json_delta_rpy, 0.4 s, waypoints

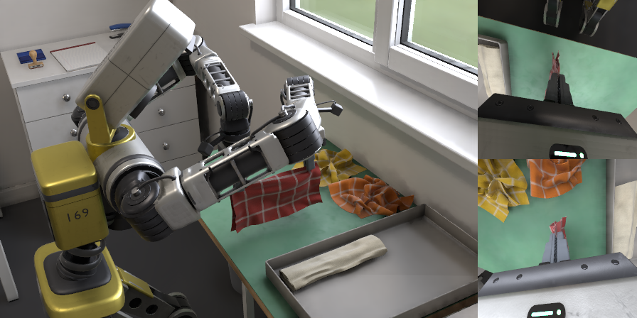R 502 -51 147, 14 -1 -99, 0 -100 0, 2. L 307 -49 146, 0 -1 -100, 1 100 0, 2. Base. Camera -151 -1078 875, 35 79 -50, 90 -44 -5

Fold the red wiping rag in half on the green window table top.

{"right": {"position": {"x": 0.8, "y": 58.8, "z": 0.5}, "rotation": {"roll": 0.1, "pitch": -1.2, "yaw": -0.3}, "grip": 0.00}, "left": {"position": {"x": 0.8, "y": 58.6, "z": 1.2}, "rotation": {"roll": 0.3, "pitch": 0.1, "yaw": 0.0}, "grip": 0.00}}
